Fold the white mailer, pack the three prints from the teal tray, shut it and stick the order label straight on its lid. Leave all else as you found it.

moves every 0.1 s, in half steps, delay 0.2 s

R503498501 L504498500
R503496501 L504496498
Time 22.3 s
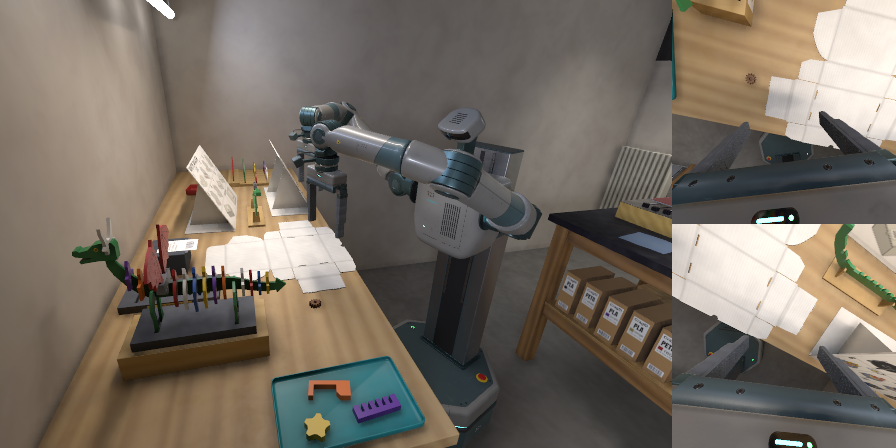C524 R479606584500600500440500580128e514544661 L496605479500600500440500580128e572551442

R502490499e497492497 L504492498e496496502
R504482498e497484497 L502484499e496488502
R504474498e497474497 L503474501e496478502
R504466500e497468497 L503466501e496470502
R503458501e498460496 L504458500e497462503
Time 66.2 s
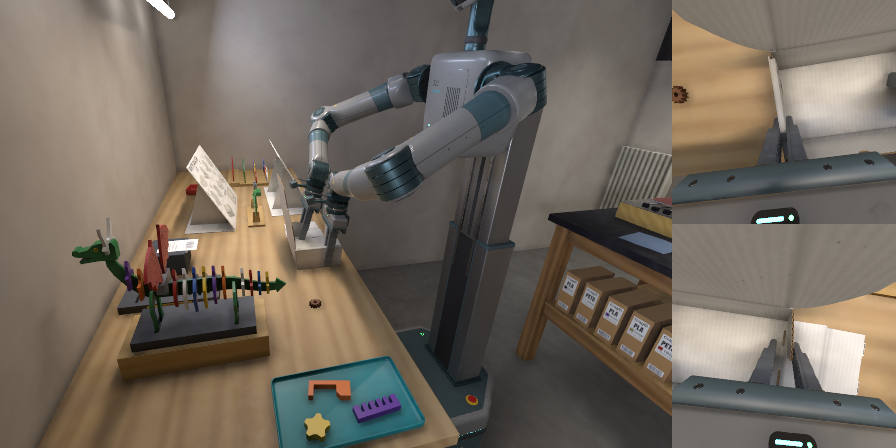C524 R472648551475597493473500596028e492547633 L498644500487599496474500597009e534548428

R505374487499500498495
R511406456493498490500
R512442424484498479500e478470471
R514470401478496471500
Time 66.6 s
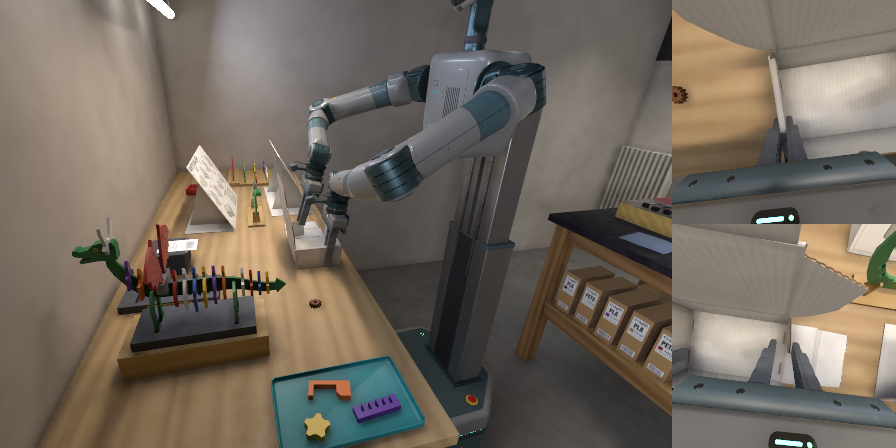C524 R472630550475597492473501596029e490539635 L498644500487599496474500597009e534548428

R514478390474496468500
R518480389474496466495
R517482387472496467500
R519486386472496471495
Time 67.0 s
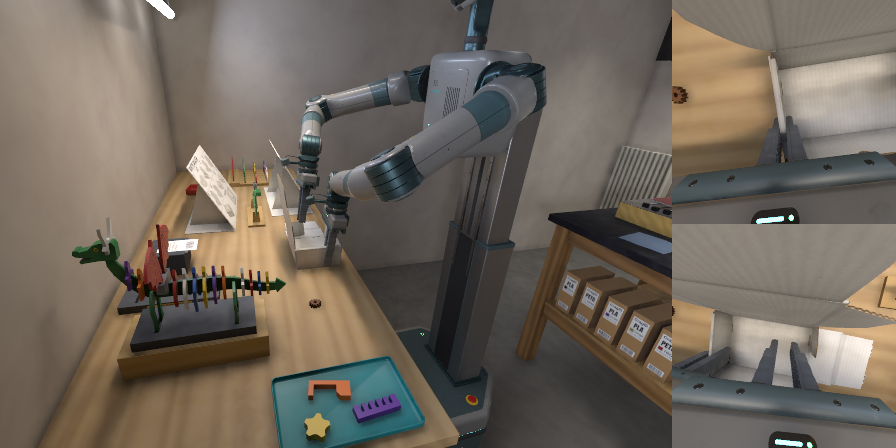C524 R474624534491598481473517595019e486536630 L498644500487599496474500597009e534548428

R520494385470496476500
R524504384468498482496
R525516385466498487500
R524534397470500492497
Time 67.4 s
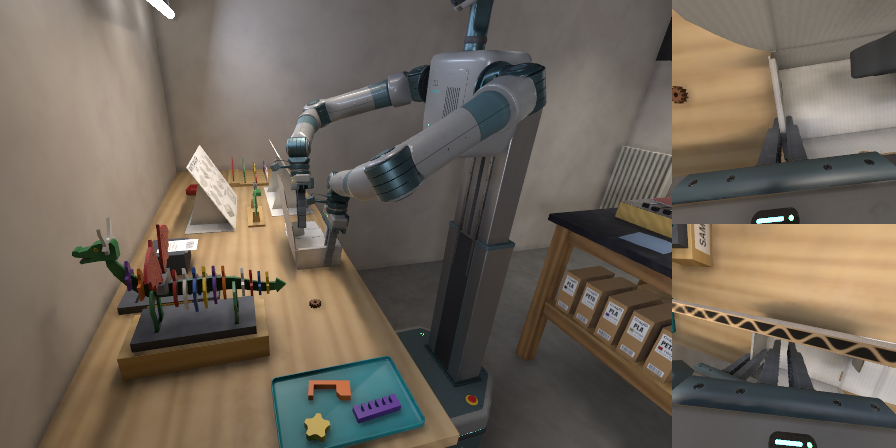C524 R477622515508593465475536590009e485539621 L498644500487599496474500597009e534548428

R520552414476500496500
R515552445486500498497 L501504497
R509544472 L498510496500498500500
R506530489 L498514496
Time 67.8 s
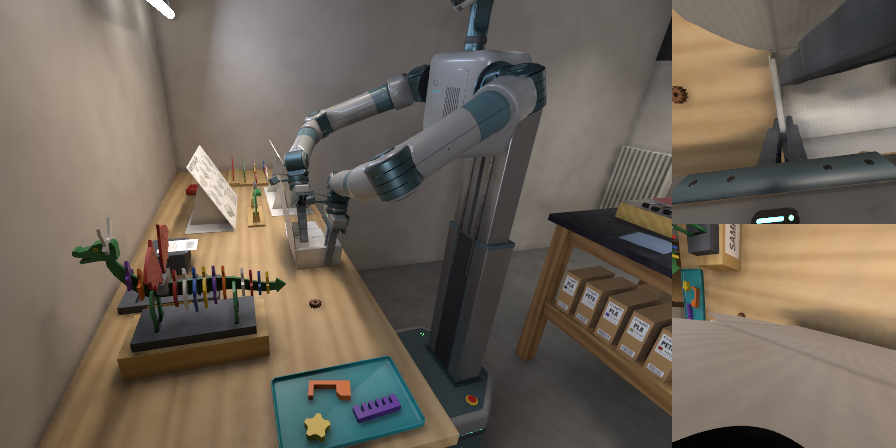C524 R480628498514586451477551583000e487549613 L498644500487599496474500597009e534548428

R504530494498502501500 L499518498
R505532496488500497500 L499520498
R505534496479500492500 L499520498500500500505
R505532496480500494500
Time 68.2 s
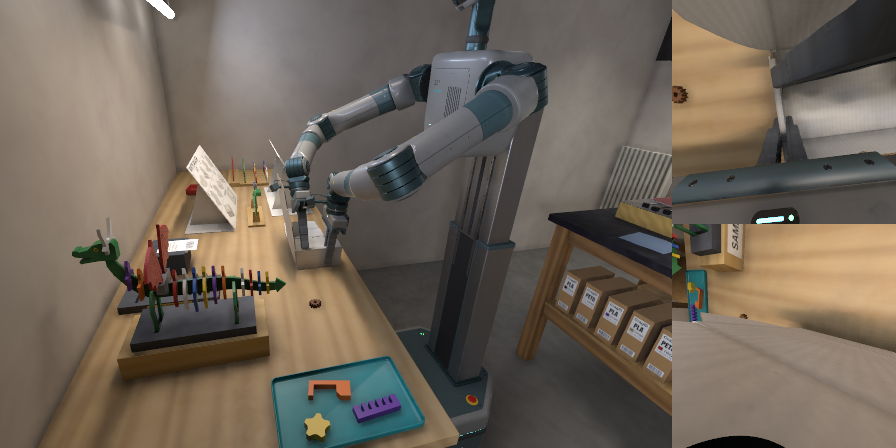C524 R481631496514584447477554581000e488553611 L498645500486599496474500596009e534548427

hold
hold
L499512498499500498516
hold
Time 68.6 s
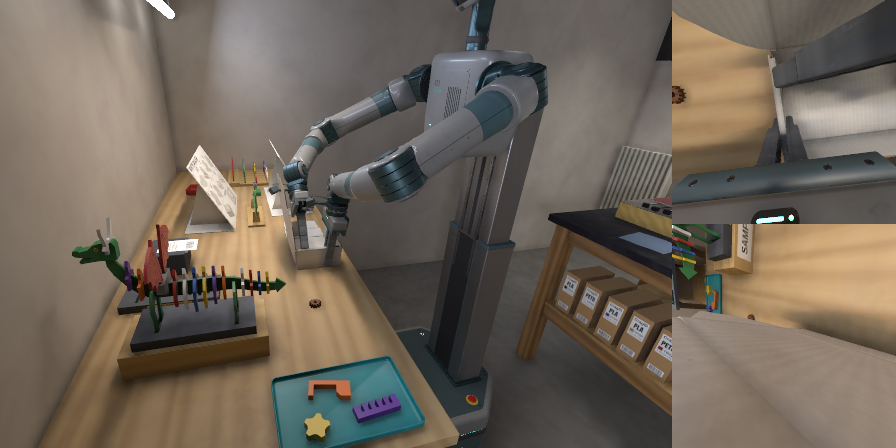C524 R480632496517576437480565573000e492558616 L498646500486599497474500596009e535549427

L502498499499500503500
L518476505497500512500e498490495
L533456509495500522500
L532446507493500527500
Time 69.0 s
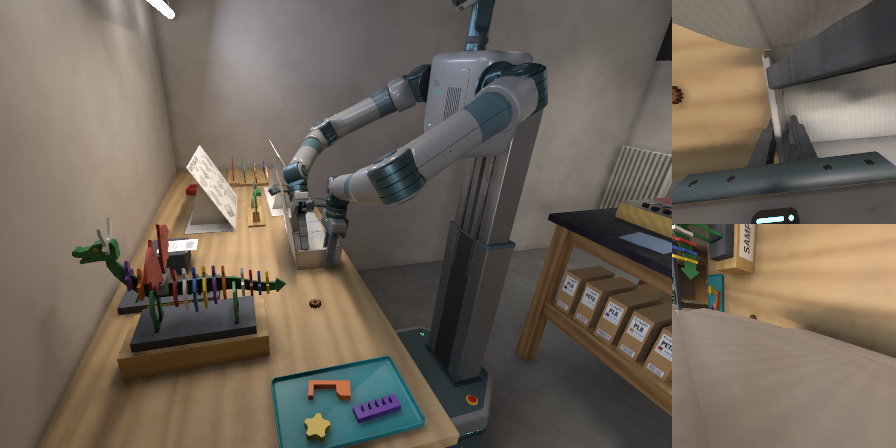C524 R481632495517576437480565573000e492558616 L498647499486599496474500596026e535550428

L524446504493500527500
L512450501493500527500
L506450499493500527500
L499442498492500530500e492490506
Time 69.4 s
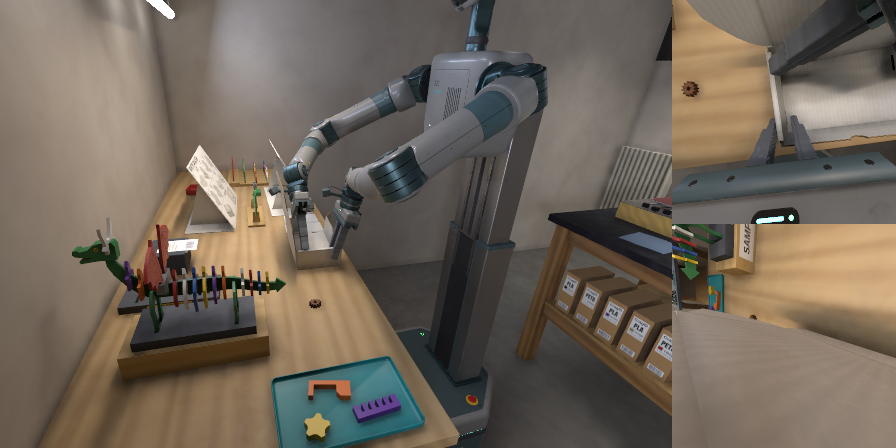C524 R481632495517576437480566573000e492558616 L503639501471595492474500596026e535548426

L492436497491500533500
L478440495490500535500
L471454494492500530495
L473476495494500520500
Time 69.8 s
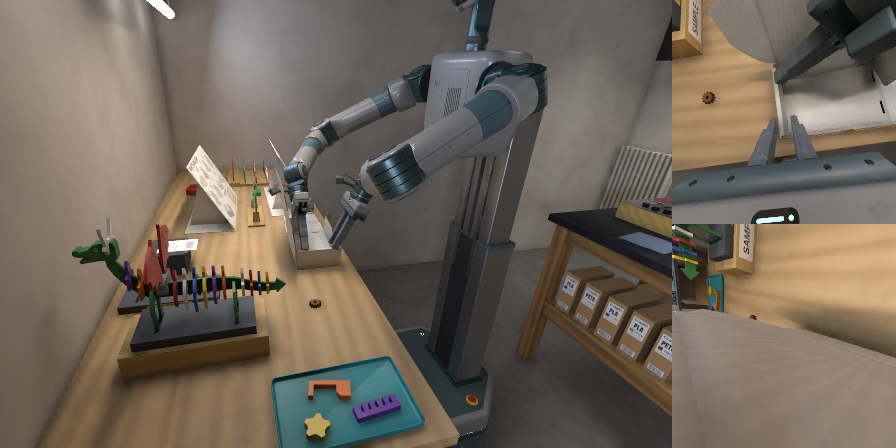C524 R481632495517576437480565573000e492558616 L502629501455588488474500597026e534547427

L485496496496500511495
L495516498
L501528497500500500495e502512505
L504536498e506516504
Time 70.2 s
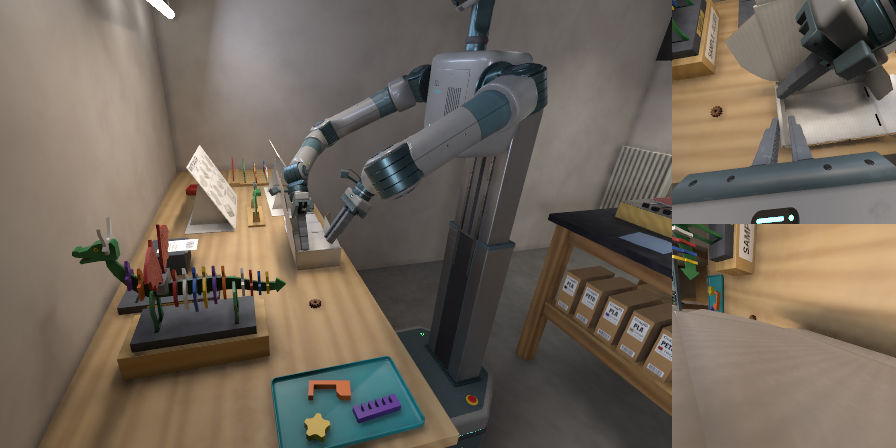C524 R481632495517576437480566573000e492558616 L498625500445582485474500597017e533547429

L504536498500500500497e507518506
L504530500e507518506
L506526499500500500497e506516504
Le505512502
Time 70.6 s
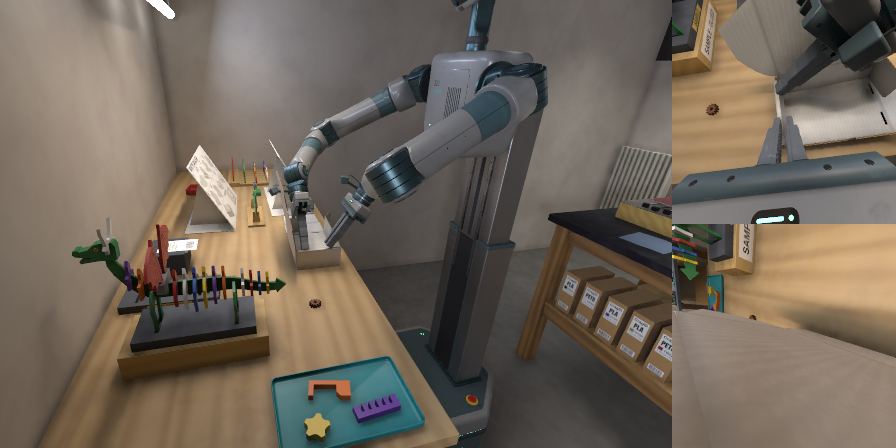C524 R481632495517576437480565573000e492558616 L499629500444582485474500597009e534550429

L504528500503500497497
hold
hold
hold
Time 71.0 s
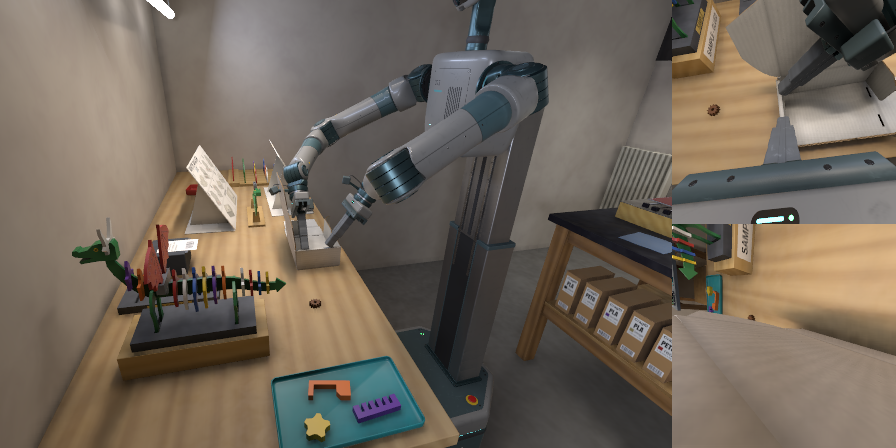C524 R480632496517576437480565573000e492558616 L499629500443580484473500596000e534550430

R505524496 L504526500
R504514498 L502516499
R504504498 L502508499
R504502500 L499506498
hold
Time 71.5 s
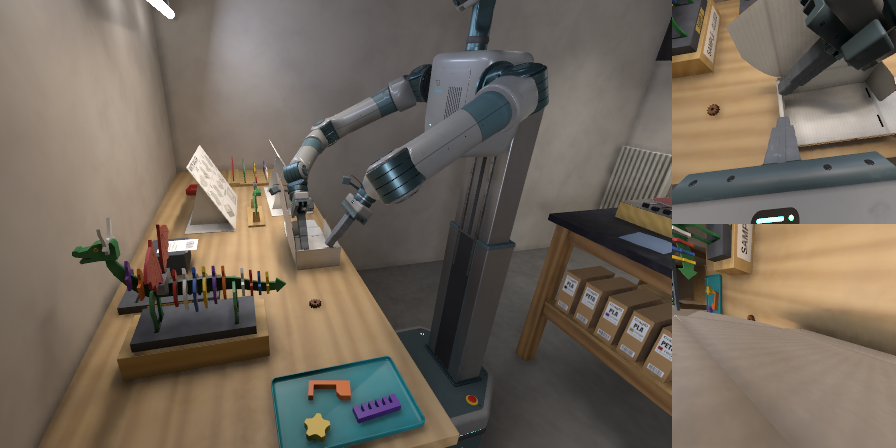C524 R480632496517576438480565574000e492558616 L499629500443581484473500596000e534550430

hold
hold
R501472513508496503500 L499486498500498500500
R500448529515494504500e476448509 L499470498501496497532e490480502
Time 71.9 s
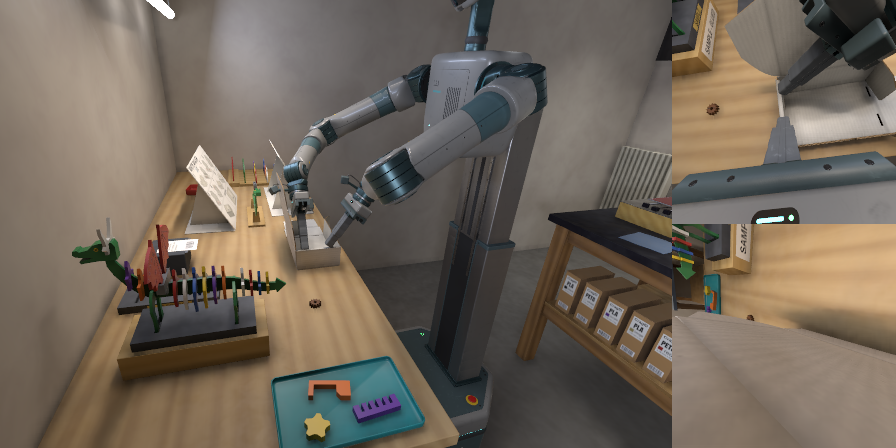C524 R480632496516577439480564574000e491557616 L499629500444582485473500596000e534550429

R498440549525494506500e468430512 L510474502502494490500
R501454565530496508500e470430511 L527496505507496481500
R504470573535498510500 L532532507509498472500
R505476574538500511500 L527554505510500465500
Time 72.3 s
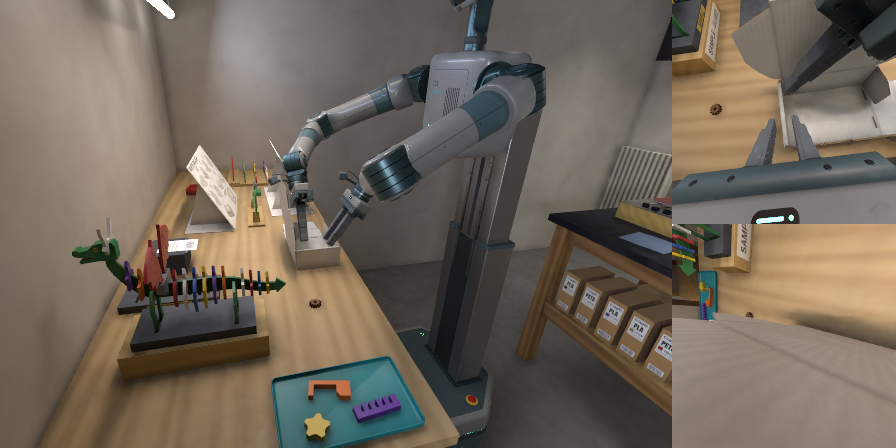C524 R480625501516583446476556579000e488551618 L499626500447583484471500596032e533548429

R503480573540500510500 L512560503511500466500
R501482570538500511500 L502556499510500469500
R501488550527500507500 L497550499510500474500e505500496
L494546496508500474494
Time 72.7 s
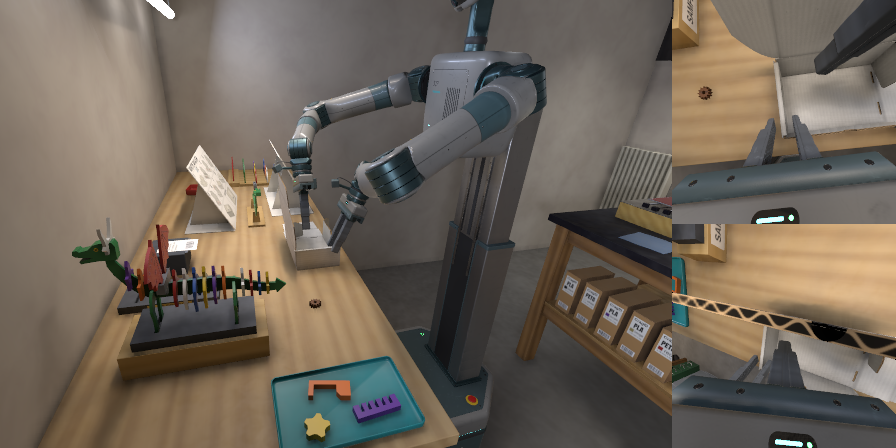C524 R480621513510593465473537589000e485540619 L502634501464593489471500596032e534549428

R502498510 L481542493509500472500
L469534490508500470500
L473520493507500477500
L485508496
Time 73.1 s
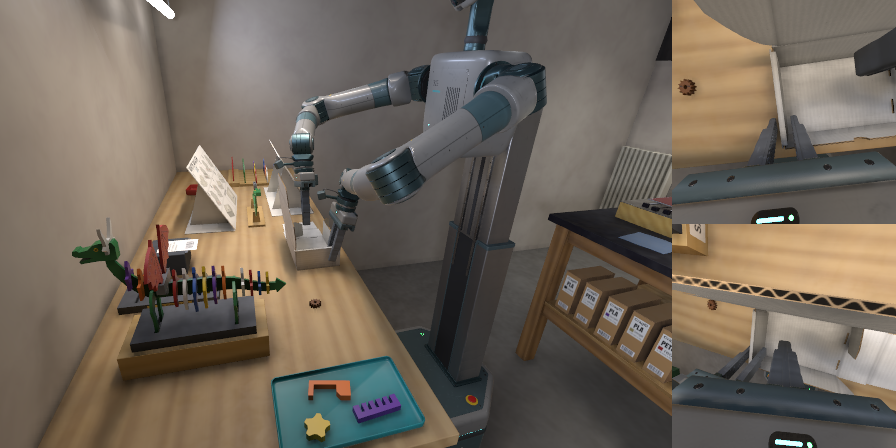C524 R480620518508596473472528592000e483536619 L500642500479598494471500596026e535549427

hold
L502498499
hold
L502498499501500502492
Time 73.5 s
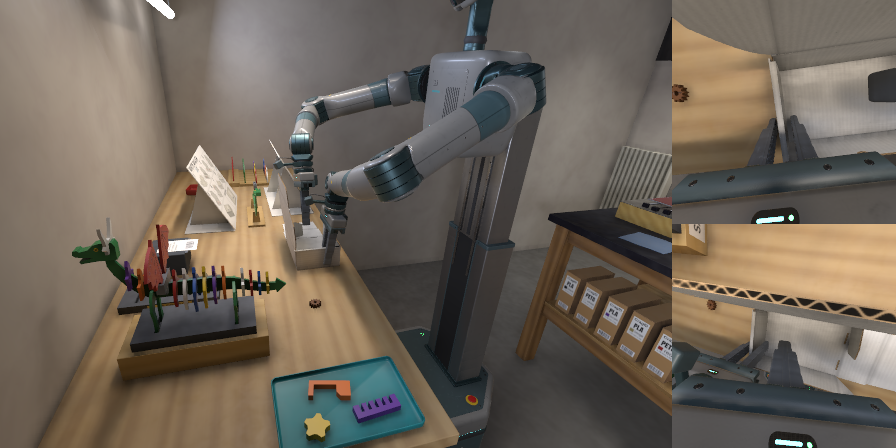C524 R480620518508596473472528592000e483536619 L497644499487599496471500596026e534548428

hold
hold
L503500501500500500492
hold
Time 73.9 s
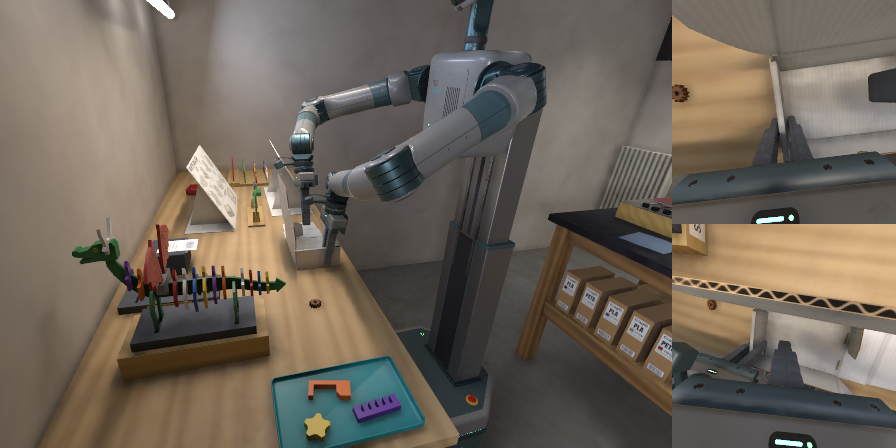C524 R480620518508596473472528592000e483536619 L497644499487599496471500596018e534548427

L503498501500500500496
hold
L502498499
R524500509
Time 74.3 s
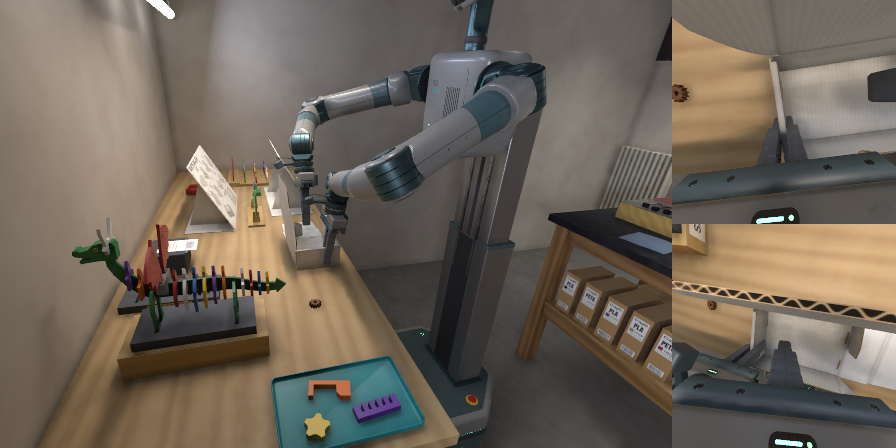C524 R480620518508596473472528592000e483536619 L497644500487599496471500596009e534548428

R562506525503500501500 L502498499500500500496
R599512543 L505496487
R620514551503500501500 L513492466
R626516555503500501510 L520490443e522482453
R625518553504498500507 L522490428
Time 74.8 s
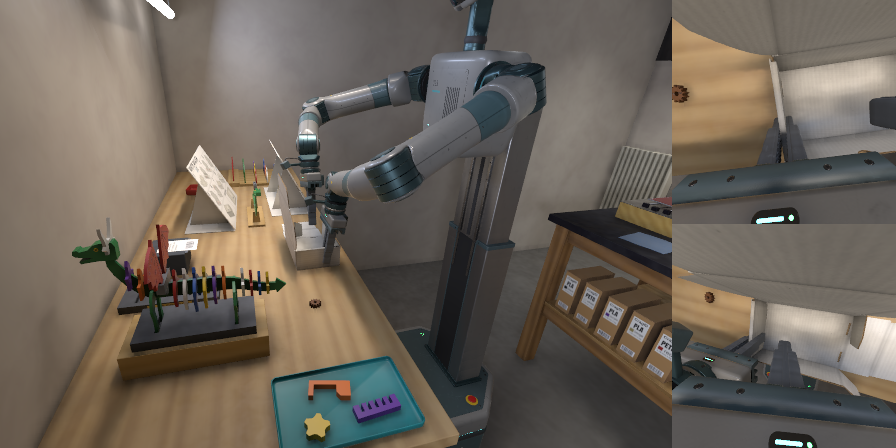C524 R487621522508596474472527592000e484537622 L497644499487599496471500596009e534548427

R610538544 L524494421
R582570531 L525498420
R552600518502500499500 L525500420
R527620507e526566490 L524498421e544482443
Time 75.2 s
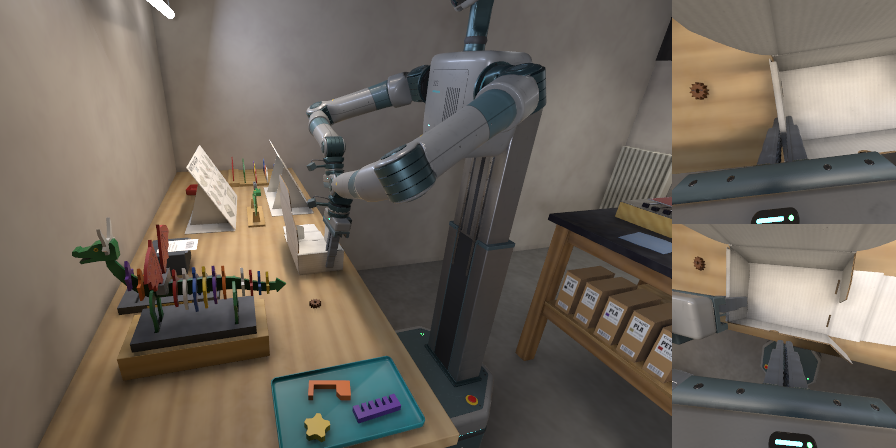C524 R507624531507597476472525593004e488542629 L500643489487599496471500596009e539545418

R494604511e520544495 L523502424e542482448
R453566523e508508512 L522508428e543486454
R414526528e497476521 L518512443e533494467
R392506518 L512510468
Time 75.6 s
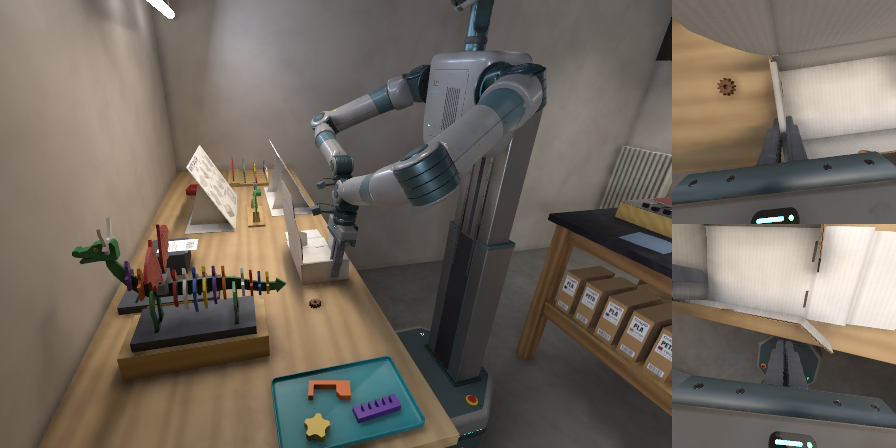C524 R514642533508597477472524593004e493553628 L504643475487599496471500596009e547542408

R393498487
R405498446
R433496412 L504504498
R466496392
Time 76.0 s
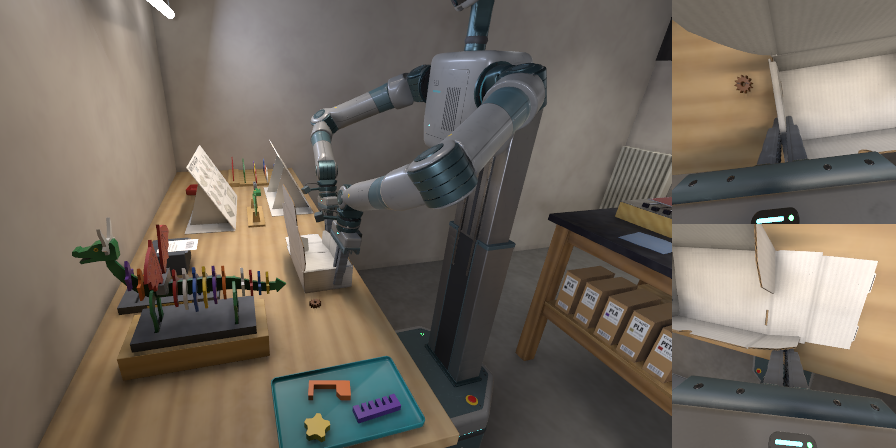C524 R498646536508597477472524593004e492549630 L506644468487599496470499595009e552541403

R508496397 L504504498500502500500
R549498419
R556480450 L503504503
R529450487
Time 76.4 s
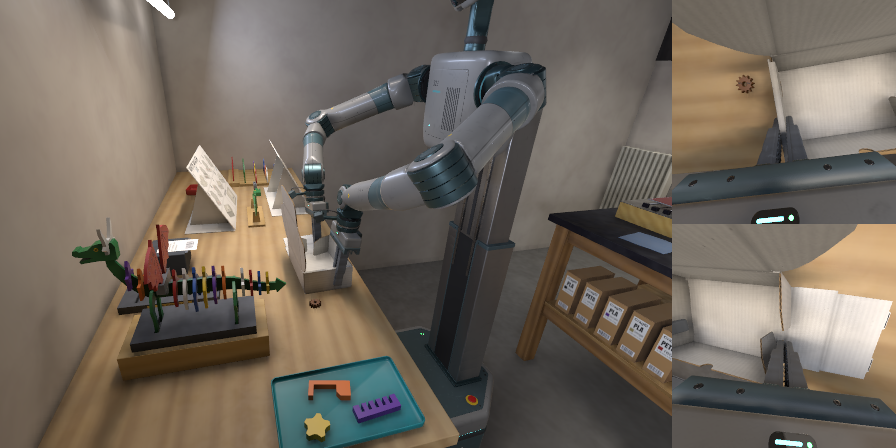C524 R490646521508597477472524593004e488550615 L506644468487599496470500595009e552541403

R492426512
R469422527
R463430530
R460436529500500500500
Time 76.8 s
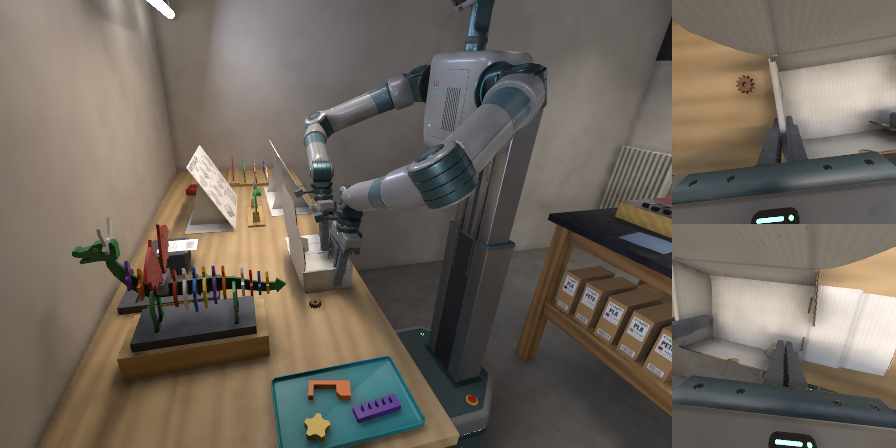C524 R495640515507597477472524593004e486549612 L506644468487599496471500596009e552541403

R469450523
R481468515
hold
hold
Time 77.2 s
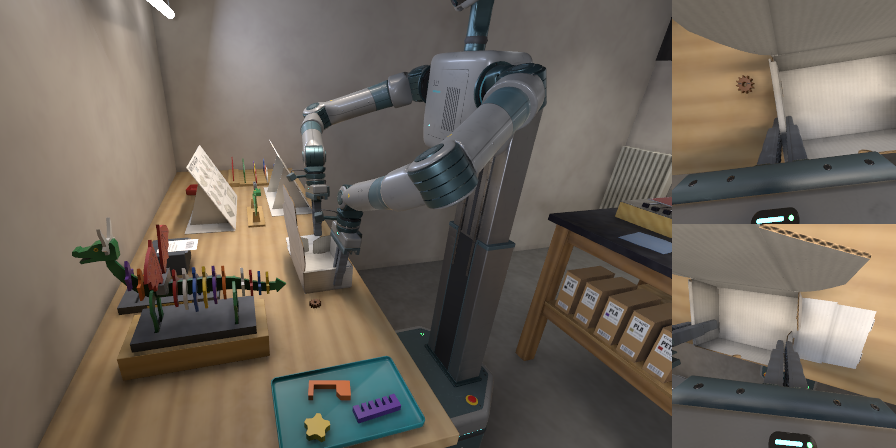C524 R489629520507597477472524593004e485541618 L506644468487599496471500596009e552541403

hold
hold
hold
hold
